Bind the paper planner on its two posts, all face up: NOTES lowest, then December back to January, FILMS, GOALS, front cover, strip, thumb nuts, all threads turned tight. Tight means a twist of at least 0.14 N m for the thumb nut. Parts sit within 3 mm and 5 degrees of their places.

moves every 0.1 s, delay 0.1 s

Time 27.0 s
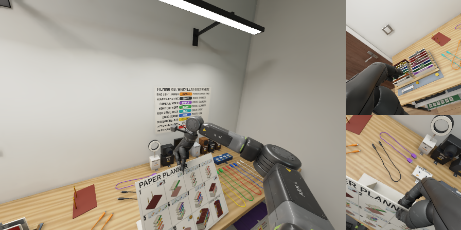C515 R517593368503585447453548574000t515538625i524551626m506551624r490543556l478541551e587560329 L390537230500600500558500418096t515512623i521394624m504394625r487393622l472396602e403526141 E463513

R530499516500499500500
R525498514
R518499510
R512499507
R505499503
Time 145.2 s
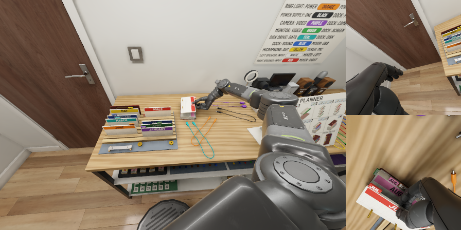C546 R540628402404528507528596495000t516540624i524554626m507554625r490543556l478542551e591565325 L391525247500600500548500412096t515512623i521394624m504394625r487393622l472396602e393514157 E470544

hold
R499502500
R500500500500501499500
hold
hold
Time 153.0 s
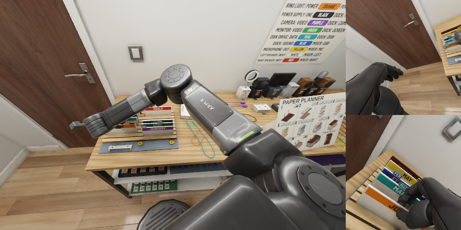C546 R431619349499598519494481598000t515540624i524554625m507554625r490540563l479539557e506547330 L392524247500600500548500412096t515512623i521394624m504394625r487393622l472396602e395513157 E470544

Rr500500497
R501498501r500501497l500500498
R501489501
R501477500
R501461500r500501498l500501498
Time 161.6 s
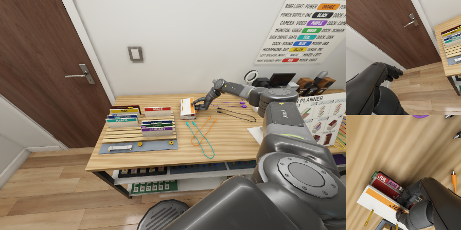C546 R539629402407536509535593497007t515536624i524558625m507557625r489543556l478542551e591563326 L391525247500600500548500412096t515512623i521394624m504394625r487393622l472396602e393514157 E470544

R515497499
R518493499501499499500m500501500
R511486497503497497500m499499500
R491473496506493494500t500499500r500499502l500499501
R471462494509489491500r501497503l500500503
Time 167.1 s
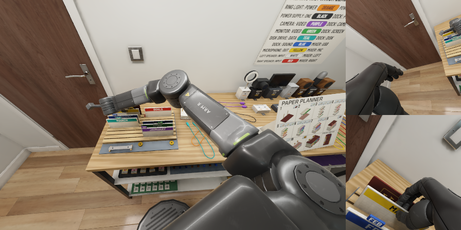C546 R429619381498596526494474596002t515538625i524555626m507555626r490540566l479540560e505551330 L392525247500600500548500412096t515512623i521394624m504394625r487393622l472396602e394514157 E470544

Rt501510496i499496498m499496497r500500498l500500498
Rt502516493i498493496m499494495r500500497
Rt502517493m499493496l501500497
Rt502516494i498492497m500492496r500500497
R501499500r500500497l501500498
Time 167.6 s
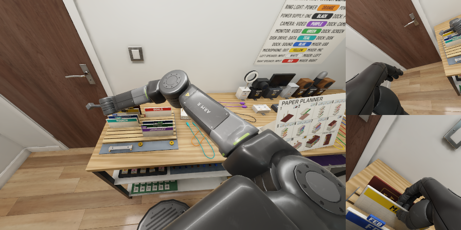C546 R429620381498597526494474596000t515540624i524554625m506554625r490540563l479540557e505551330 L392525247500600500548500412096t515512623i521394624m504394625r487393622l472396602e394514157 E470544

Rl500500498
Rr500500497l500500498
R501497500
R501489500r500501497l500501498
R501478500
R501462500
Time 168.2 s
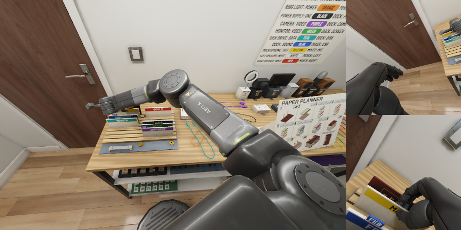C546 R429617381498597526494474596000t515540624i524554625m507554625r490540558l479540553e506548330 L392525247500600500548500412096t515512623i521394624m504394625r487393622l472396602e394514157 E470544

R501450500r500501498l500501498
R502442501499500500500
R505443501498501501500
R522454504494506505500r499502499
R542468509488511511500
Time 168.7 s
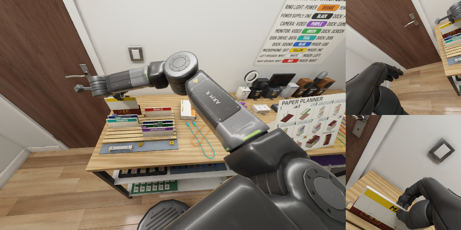C546 R430592381497597525495475597000t515540624i524554625m507554625r490541556l478542551e512534331 L392525247500600500548500412096t515512623i521394624m504394625r487393622l472396602e394514157 E470544

R558482513484516515500
R564490515482518517500
R564496514482518518500
R564498513481518518500
R564501512481518517500
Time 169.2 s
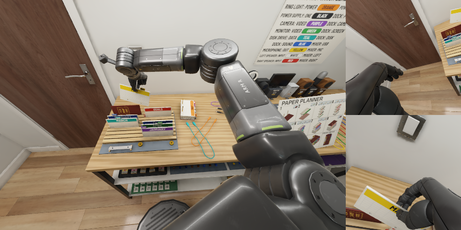C546 R458585386473596502526505596000t515540624i524554625m507554625r490543556l478542551e544533338 L392525247500600500548500412096t515512623i521394624m504394625r487393622l472396602e394514157 E470544

R564504512481518517500e564510498
R564508513481518517500
R564510513482518517500
R564513512482518517500
R563516511482518517500
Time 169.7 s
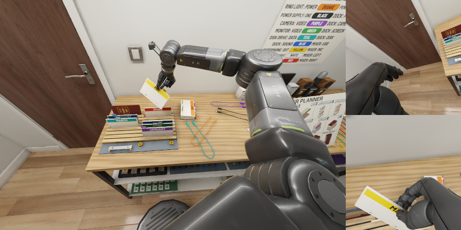C546 R489587391443581487546545577000t515540624i524554625m507554625r490543556l478542551e575540335 L391525247500600500548500412096t515512623i521394624m504394625r487393622l472396602e394514157 E470544

R563517511482518517500
R563517511482517518500m499493497
R561517510482517518500
R562520511482518517500
R559524510483517516500
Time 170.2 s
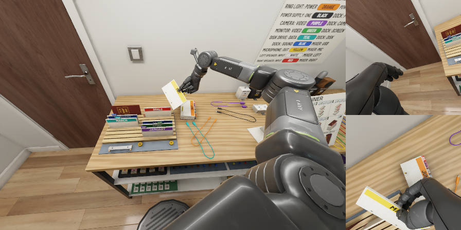C546 R517595395419557487546576546000t515540624i524554625m507554625r490543556l478542551e591549326 L391525247500600500548500412096t515512623i521394624m504394625r487393622l472396602e393514157 E470544

R555528509484516515500
R548533507486514514500
R540535506488512512500
R536538506489511510500
R531536505490509508500
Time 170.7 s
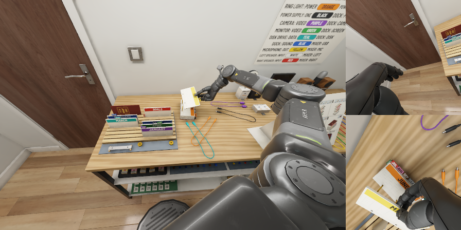C546 R545610400404529500529595510000t515539624i524553625m507554625r490543556l478542551e598558321 L391525247500600500548500412096t515512623i521394624m504394625r487393622l472396602e393514157 E470544

R523528503493507506500e493511505
R514519502496505504500
R507508501498503502500
R502503500
hold
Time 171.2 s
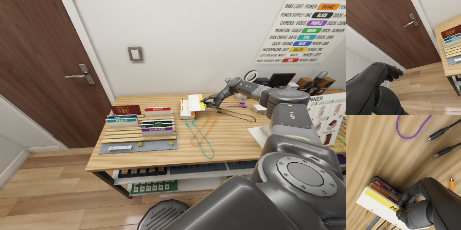C546 R554621401402521507521598499000t515539624i524553625m507554625r490543556l478542551e596562322 L391525247500600500548500412096t515512623i521394624m504394625r487393622l472396602e393514157 E470544

hold
hold
hold
hold
R497499500
hold
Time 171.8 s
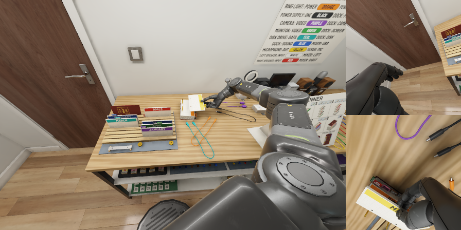C546 R554621401403521507521598499000t515539624i524553625m507554625r490543556l478542551e596562322 L391525247500600500548500412096t515512623i521394624m504394625r487393622l472396602e393514157 E470544

hold
hold
R489497501499500501500
R479495502
R471495503500501501500
R472497503500501501500
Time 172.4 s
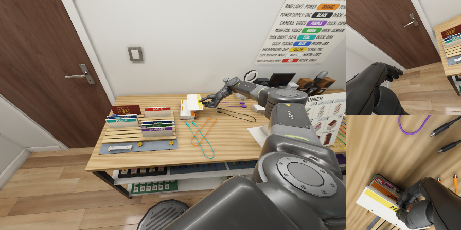C546 R548620402402520507520598498000t515539624i524553625m507554625r490543556l478542551e595562323 L391525247500600500548500412096t515512623i521394624m504394625r487393622l472396602e393514157 E470544

R478500501499501501500
R486502500
R493504499
R496504499
R497504499
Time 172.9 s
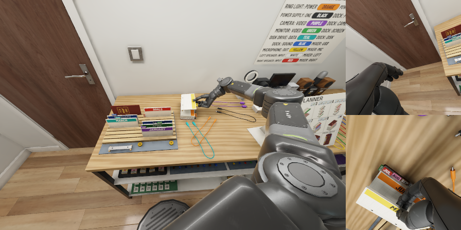C546 R540621402402519508519598497000t515539624i524553625m507554625r490543556l478542551e593562324 L391525247500600500548500412096t515512623i521394624m504394625r487393622l472396602e393514157 E470544

R497503500
R497503499
R498502499
R499502500500500499500
R499501501500500497500
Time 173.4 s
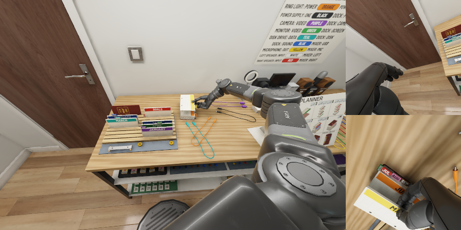C546 R539623402402519508519598497000t515540624i524553625m507554625r490543556l478542551e593563324 L391525247500600500548500412096t515512623i521394624m504394625r487393622l472396602e393514157 E470544

R499501501500500496500
R499502500500500495500
R499502500500500495500
R499502500500500496500
hold
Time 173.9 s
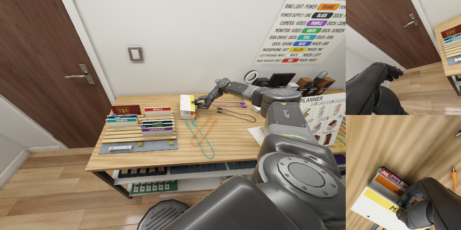C546 R539624402404526508526597497000t515540624i524554625m507554625r490543556l478542551e593562325 L391525247500600500548500412096t515512623i521394624m504394625r487393622l472396602e393514157 E470544

hold
hold
R501500500
R503500500
R504500500500499499500
R503499500
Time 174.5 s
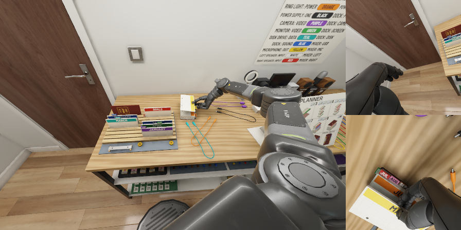C546 R540625402404527508527596497000t515540624i524554625m507554625r490543556l478542551e593562325 L391525247500600500548500412096t515512623i521394624m504394625r487393622l472396602e393514157 E470544

R500499500
hold
hold
R500499501
R501499501
R501499500
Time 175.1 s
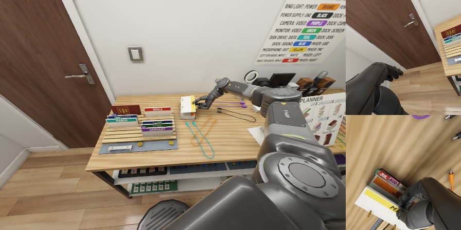C546 R540625402404528507528596497000t515540624i524554625m507554625r490543556l478542551e592562325 L391525247500600500548500412096t515512623i521394624m504394625r487393622l472396602e393514157 E470544

R500499499
hold
R500500499
R500500500
hold
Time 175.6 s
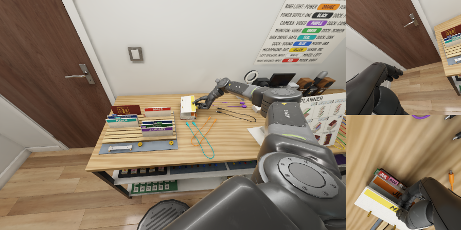C546 R540625402404528507528596497000t515540624i524554625m507554625r490543556l478542551e593562325 L391525247500600500548500412096t515512623i521394624m504394625r487393622l472396602e393514157 E470544

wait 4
R501499500
hold
hold
R500503500500500497500
R500507501500500495500
R500508501500500494500
R499507500500500494500
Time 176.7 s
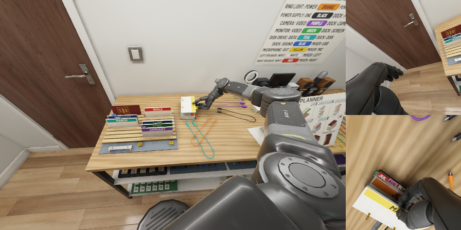C546 R541627402405532507532595497000t515540624i524554625m507554625r490543556l478542551e592562326 L391525247500600500548500412096t515512623i521394624m504394625r487393622l472396602e393514157 E470544

hold
R499501500500500498500
hold
hold
Rt502512496i499494498m499495498
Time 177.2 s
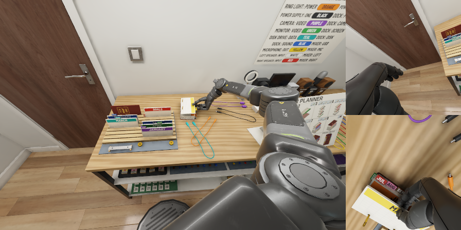C546 R541629402407536507536593497000t515540624i524554625m507554625r490543556l478542551e591562326 L391525247500600500548500412096t515512623i521394624m504394625r487393622l472396602e393514157 E470544

R500499500t501504499i500498499m499498499
Rt500499500i500501500m500501500
Rt500499500
Rt500498500i499502500m501502500
Rt500498500i500502500m500502500
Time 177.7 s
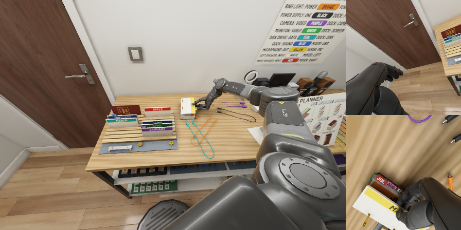C546 R541629402407536507536593497003t515538624i524556626m507556626r490543556l478542551e591562326 L391525247500600500548500412096t515512623i521394624m504394625r487393622l472396602e393514157 E470544

Rt500498500i500502500m500502500
Rt500499500
hold
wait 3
R501499500
R507499499
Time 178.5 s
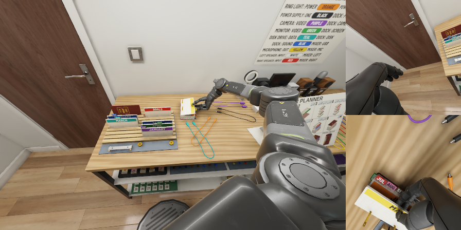C546 R541629402407536507536593497007t515536624i524558626m507558626r490543556l478542551e591562326 L391525247500600500548500412096t515512623i521394624m504394625r487393622l472396602e393514157 E470544

R514497499
R518493497500499499500
R516487495502497498500i500501500m500501500r500500501l500500501
R502473491506492494500t500499500r500498504
R484460486510487490500m499501500r500499503l501498505
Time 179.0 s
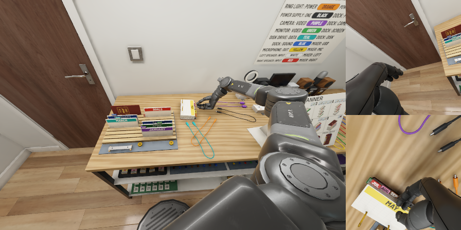C546 R547624400408540504540592502008t515536624i524558626m507559626r490542557l478542552e596559322 L391525247500600500548500412096t515512623i521394624m504394625r487393622l472396602e393514157 E470544

R470455481513483487500r500498507l500499503
R466460478514482486500l501497504e510481492
R464469477515481485500r500500504l501498503
R463478476516479485500r500500502l501499503
R465488476515479485500r500500502
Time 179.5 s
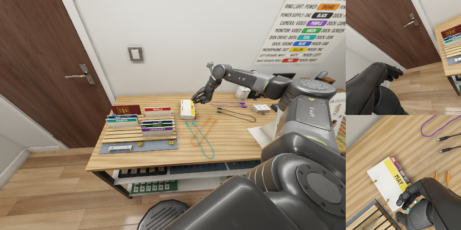C546 R532607389423563489555574539009t515535624i524559626m506559626r490541564l479538558e601550319 L391525247500600500548500412096t515512623i521394624m504394625r487393622l472396602e393514157 E470544

R464492476516479484500
R463495475516480484500l500500501
R463496475516480485500r500500501l500500501
R463497474516479485500e482491514
R463497474516479484500
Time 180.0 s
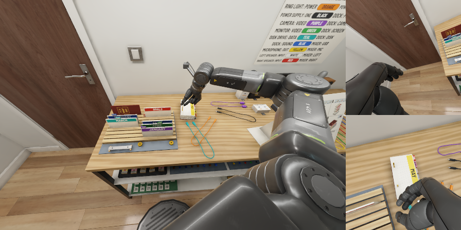C546 R514605376449585487550543575009t515535624i524559626m506559626r490540566l478539559e595547324 L391525247500600500548500412096t515512623i521394624m504394625r487393622l472396602e393514157 E470544

R463497474516480484500
R463497474515480484500
R463497473515479484500
R463498473516479484500
R464501473516480485500e455488516
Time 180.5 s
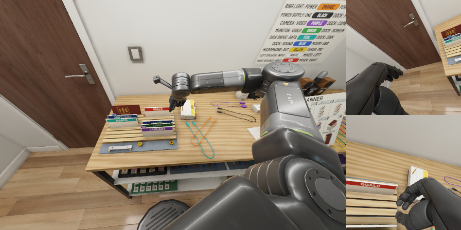C546 R497604363479598499526506596009t515535624i524559626m506559626r490540566l478539559e579543333 L391525247500600500548500412096t515512623i521394624m504394625r487393622l472396602e394514157 E470544

R465505474515480485500e453491515
R470513477513482487500e455497512
R475520481511486489500
R484522486508490493500
R490517492505494496500
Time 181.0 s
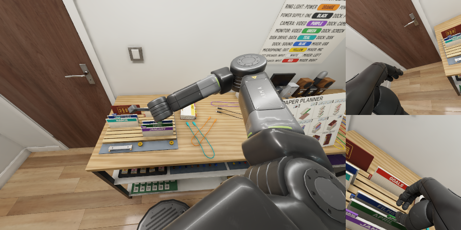C546 R483611353498598518497482598009t515535624i524559626m506559626r490540566l478539559e557542339 L391525247500600500548500412096t515512623i521394624m504394625r487393622l472396602e394514157 E470544

R496510497502497498500
hold
hold
hold
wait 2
R501500501
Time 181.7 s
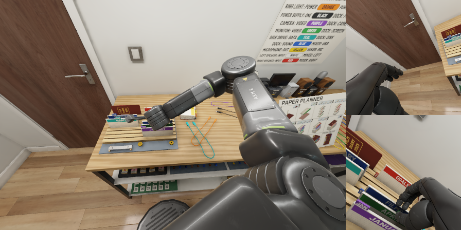C546 R482613352499598519494481598009t515535624i524559626m506559626r490540566l478539559e555543340 L391525247500600500548500412096t515512623i521394624m504394625r487393622l472396602e394514157 E470544

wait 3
R501505500
R501510499
R500512499
R500511500499500501500
R500509500
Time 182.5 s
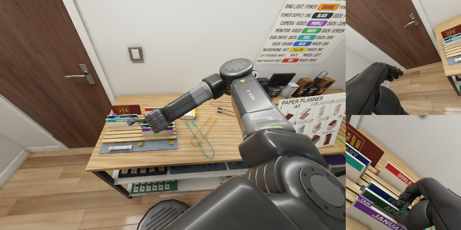C546 R482618352499598519494481598009t515535624i524559626m506559626r490540566l478539559e554546340 L391525247500600500548500412096t515512623i521394624m504394625r487393622l472396602e394514157 E470544

R501507501
hold
hold
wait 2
Rt500504500i500494500m500495500
hold
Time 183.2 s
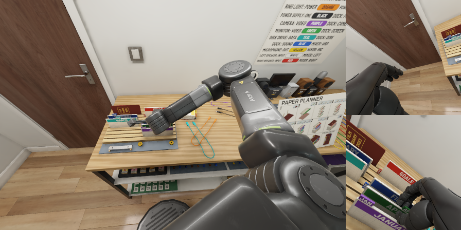C546 R482619352499598519494481598009t515535624i524559626m506559625r490540566l478539559e554547340 L391525247500600500548500412096t515512623i521394624m504394625r487393622l472396602e394514157 E470544

Ri500494500m500495500
R501503500t500500501m500495499
Rt501506498i499496498m500498498r500500499
Rt502513495i498494497m500496497r500500497l501501498
Rt502519493i498493497m499495497
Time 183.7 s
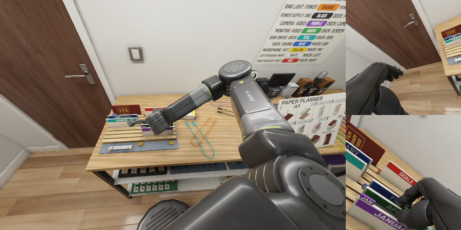C546 R482619352499598519494481598001t515537625i524553626m506554625r490540566l478539559e554547341 L391525247500600500548500412096t515512623i521394624m504394625r487393622l472396602e394514157 E470544

Rt502517494i498492497r500500497l501501497
Rm499493498r500500497
Rt502515494i498491496m500493497l501500498
Rr500500497l500500498
hold
